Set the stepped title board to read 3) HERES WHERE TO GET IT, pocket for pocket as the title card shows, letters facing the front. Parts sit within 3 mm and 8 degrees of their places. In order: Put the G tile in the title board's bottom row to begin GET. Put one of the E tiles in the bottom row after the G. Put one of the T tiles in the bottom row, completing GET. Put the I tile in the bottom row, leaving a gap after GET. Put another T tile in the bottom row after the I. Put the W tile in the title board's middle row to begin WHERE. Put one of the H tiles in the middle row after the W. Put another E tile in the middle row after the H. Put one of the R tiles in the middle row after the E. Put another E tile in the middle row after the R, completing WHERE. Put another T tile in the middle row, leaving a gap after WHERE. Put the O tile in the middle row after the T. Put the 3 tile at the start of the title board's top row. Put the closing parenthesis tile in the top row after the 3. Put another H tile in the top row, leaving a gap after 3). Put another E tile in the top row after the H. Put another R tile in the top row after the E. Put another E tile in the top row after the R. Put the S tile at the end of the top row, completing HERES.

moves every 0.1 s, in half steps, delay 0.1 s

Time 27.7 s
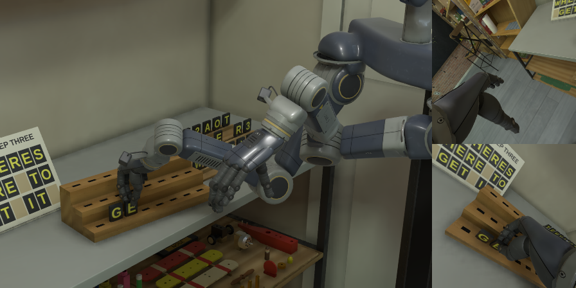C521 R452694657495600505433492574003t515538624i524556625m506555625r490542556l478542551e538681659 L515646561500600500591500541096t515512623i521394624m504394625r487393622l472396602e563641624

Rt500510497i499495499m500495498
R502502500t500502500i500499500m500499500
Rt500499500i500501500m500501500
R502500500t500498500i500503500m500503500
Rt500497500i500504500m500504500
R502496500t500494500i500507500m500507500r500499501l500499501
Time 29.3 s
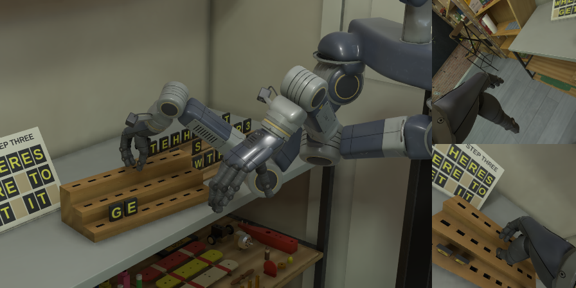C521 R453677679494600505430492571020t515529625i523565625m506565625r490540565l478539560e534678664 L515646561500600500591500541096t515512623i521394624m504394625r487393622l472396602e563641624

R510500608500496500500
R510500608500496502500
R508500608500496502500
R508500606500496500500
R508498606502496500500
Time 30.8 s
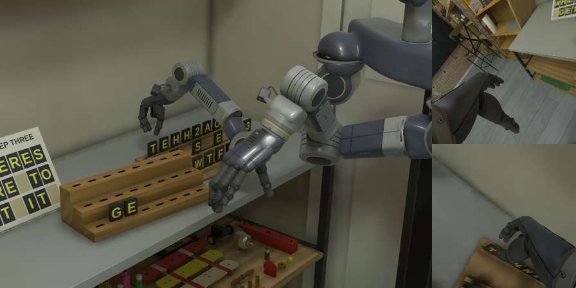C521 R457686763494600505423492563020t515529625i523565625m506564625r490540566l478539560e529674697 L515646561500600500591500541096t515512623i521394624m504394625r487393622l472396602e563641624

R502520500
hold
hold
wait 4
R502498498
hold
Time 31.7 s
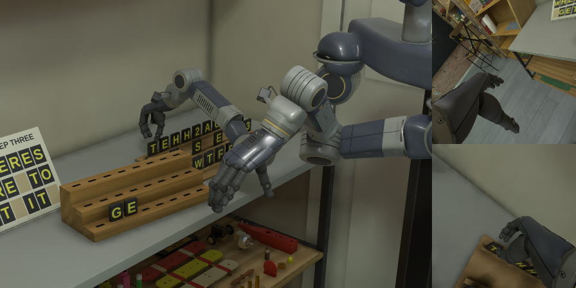C521 R457690763494600506423492564020t515529625i523565625m506564625r490540566l478539560e531675696 L515646561500600500591500541096t515512623i521394624m504394625r487393622l472396602e563641624

hold
hold
Re491494491
R502496500e479488479
Re474484471
Re474482469
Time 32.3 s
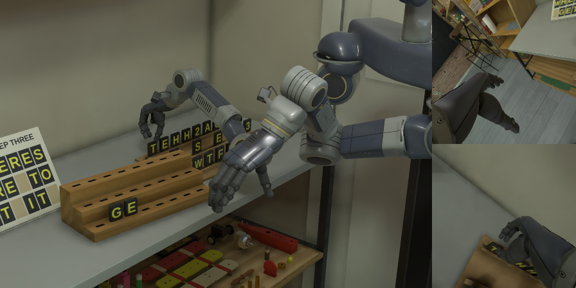C521 R457690763494600505423492564020t515529625i523565625m506564625r490540566l478539560e529674694 L515646561500600500591500541096t515512623i521394624m504394625r487393622l472396602e563641624

Re474480471
Re472478471
Re472474471
Re479480479
hold
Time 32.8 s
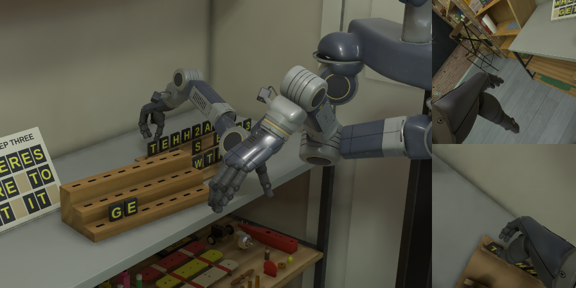C521 R457690763494600505423492564020t515529625i523565625m506564625r490540566l478539560e522669686 L515646561500600500591500541096t515512623i521394624m504394625r487393622l472396602e563641624

hold
R504498499
hold
hold
R504512498t500505500i500495500m500495500
R504526498
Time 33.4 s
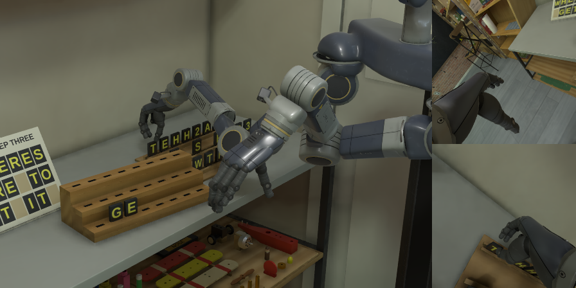C521 R457690763494600506423492564020t515529625i523565625m506564625r490540566l478539560e521668684 L515646561500600500591500541096t515512623i521394624m504394625r487393622l472396602e563641624

R504524498t500505500i500495500m500495500
R504512499t500505500i500495500m500495500
R504504498t500505500i500495500m500495500
R502500498t500505500i500495500m500495500
Rt500501500i500498500m500499500
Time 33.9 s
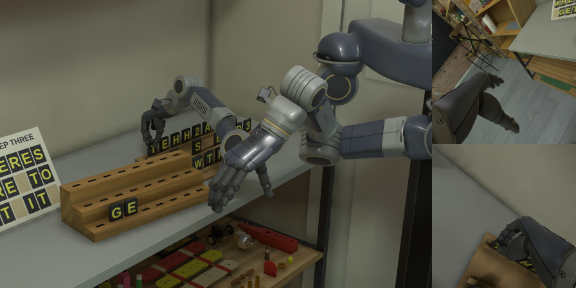C521 R458695763494600506423492564005t515536625i524557626m506557626r490540566l478539560e522670684 L515646561500600500591500541096t515512623i521394624m504394625r487393622l472396602e563641624

Rt500507497i499497498m500497498l500500499
Rt501514494i499494497m500495496r500500497l501500497
Rt502519493i499493497m500492496
R504496499t502517494r500500497
R504490499r500500497l501500498
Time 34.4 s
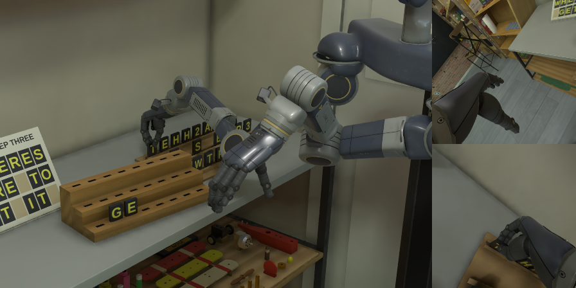C521 R457695763494600506423492564003t515538624i524556625m507556625r490540563l479539557e522670684 L515646561500600500591500541096t515512623i521394624m504394625r487393622l472396602e563641624

R502476500i498492497l500500498
R502458500r500500497l500500498
R503438496r500500497l500500498
R503424490
R502418471r500501498l500501498
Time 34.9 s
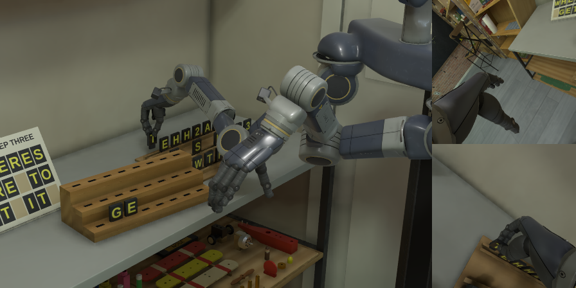C521 R458685762494600506423492564003t515538624i524556625m507556625r490540559l479540554e520667685 L515646561500600500591500541096t515512623i521394624m504394625r487393622l472396602e563641624

R504418451e481472474
R505436427498502500500
R506458408498504500500r499501498l500501499
R505478401500504498500
R505490397500506498500
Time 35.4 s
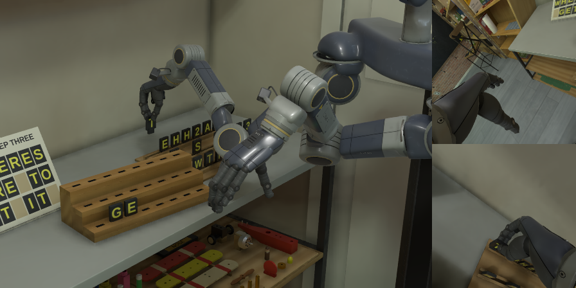C521 R458668744493600505425491565003t515538624i524556625m507556625r490541557l478541552e517663676 L515646561500600500591500541096t515512623i521394624m504394625r487393622l472396602e563641624

R505496397500506500500r500502499l500501499
R505498397500504500500
R507498396498504498500
R505498397498506498500
R505498397500506500500
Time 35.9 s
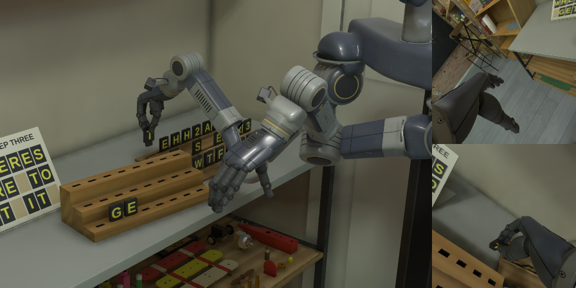C521 R459667715494600505428492569003t515538624i524556625m507556625r490543556l478542551e525669660 L515646561500600500591500541096t515512623i521394624m504394625r487393622l472396602e563641624

R505498397500504500500e530508450
R505496399498504500500
R505498399498506498500
R505504399500506498500
R505510399500504500500
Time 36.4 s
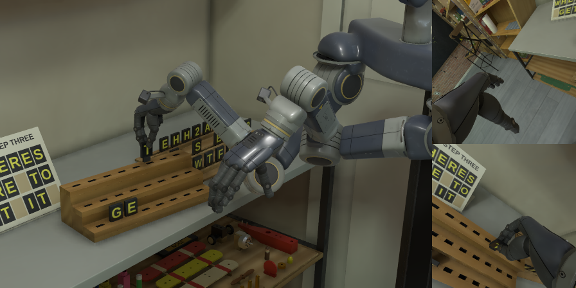C521 R460668687494600505432492573003t515538624i524556625m507556625r490543556l478542551e533672647 L515646561500600500591500541096t515512623i521394624m504394625r487393622l472396602e563641624

R506528406500504500500
R506546419
R505560443t503516494
R502566467m498491495
R502560488
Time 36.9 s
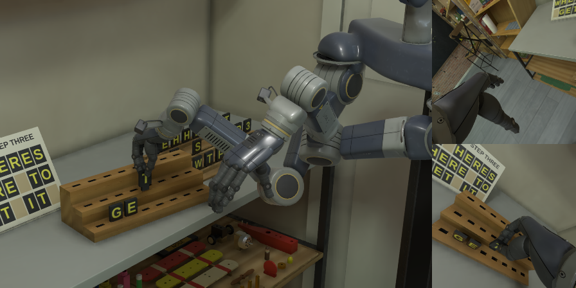C521 R460679666495600506434492574003t516538624i524556625m507556625r490543556l478542551e543676642 L515646561500600500591500541096t515512623i521394624m504394625r487393622l472396602e563641624

R501546496
R502524498m500493497
hold
hold
hold
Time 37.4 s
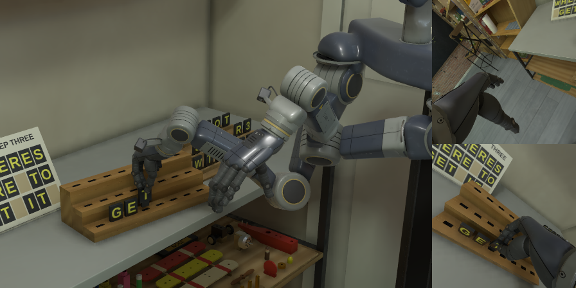C521 R460688665495600506434492574003t516538624i524556625m506556625r490543556l478542551e548680645 L515646561500600500591500541096t515512623i521394624m504394625r487393622l472396602e563641624

R504500501500498500500
R504504501500494500500
R504508499500492500500
R504508499
R502508500
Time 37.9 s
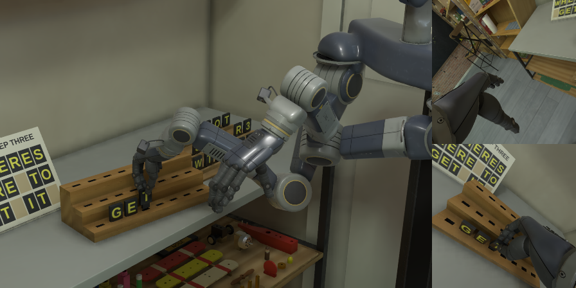C521 R461689665495600506431492572003t516538624i524556625m506556625r490543556l478542551e549681646 L515646561500600500591500541096t515512623i521394624m504394625r487393622l472396602e563641624

R502508500
R502508500
R502508500
R502508500
R504508499
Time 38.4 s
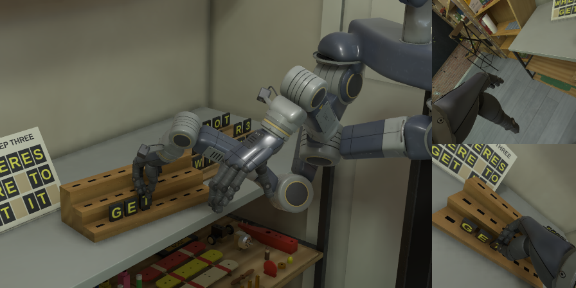C521 R460692665495600505431492572003t516538624i524556625m506556625r490543556l478542551e550682646 L515646561500600500591500541096t515512623i521394624m504394625r487393622l472396602e563641624

R504508499
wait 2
Rt501515494
R502500500t500507498i499496499m500496499
Rt500499500i500501500m500501500
Rt500498500i500502500m500502500
R502498500t500497500i500503500m500503500
